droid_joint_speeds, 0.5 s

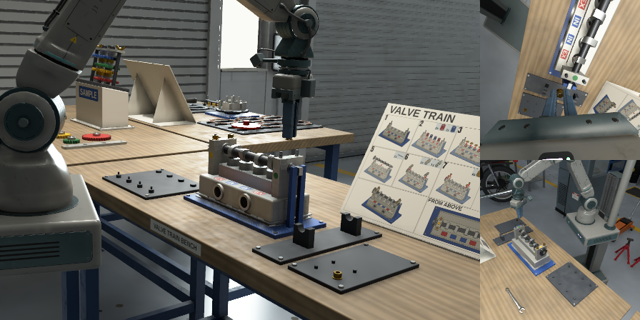R joints 10 25 14 95 -6 61 -128, 574 5 1042, 0 0 -100, 72 69 0, 12. Torso joints 528. Base. Camera 50 -1123 1244, 34 92 -21, 94 -34 4

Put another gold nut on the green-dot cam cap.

[0.02, 0.06, 0.16, 0.08, -0.12, -0.12, -0.54, 1.00, 0.000, 0.000, 0.000, 0.000]
